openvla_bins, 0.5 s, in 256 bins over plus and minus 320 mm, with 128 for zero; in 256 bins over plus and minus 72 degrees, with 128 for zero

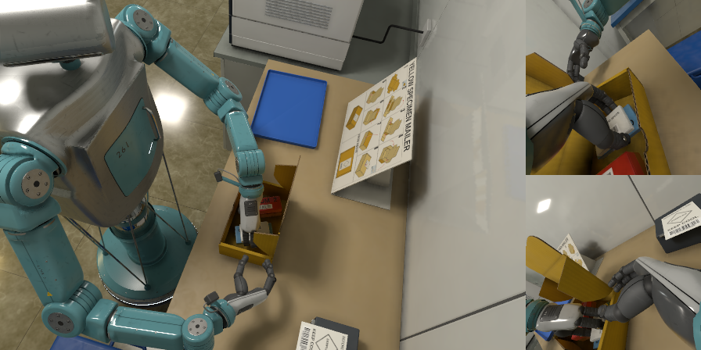R -17 222 908, 9 -73 68, 94 28 19, 40, tips 15 19 124, 21 74 126, 4 74 125. L -45 163 1034, -6 54 84, -14 -84 53, 51, tips 15 -13 124, 21 -79 125, 4 -79 125. Base. Camera 1843, 7 -54 -84

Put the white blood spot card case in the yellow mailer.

128 128 128 128 128 128 251 128 117 128 128 138 128 128 139 128 128 128 128 128 128 128 153 128 132 128 128 125 128 128 125 128 128 128 128
